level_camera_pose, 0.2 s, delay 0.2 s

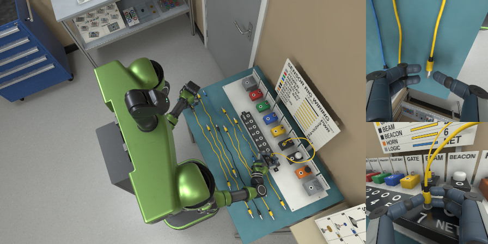R 343 1530 426, 71 8 70, 70 -2 -71, 7, tips 0 -12 126, 12 13 129, -12 12 129. L -120 1556 770, 18 97 18, -88 24 -40, 20, tips 0 19 129, 12 -18 131, -12 -19 131. Base. Camera 2434, -10 92 39, 99 11 0
R586882356571508570570498429007t500500500i500500500m500500500 L470889443518597518412524460020t500500500i500500500m500500500 B500500500

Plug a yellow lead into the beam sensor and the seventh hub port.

R584882355571508570570498429010t500498500i500502500m500502500 L470889443517597518412524460021m500501500
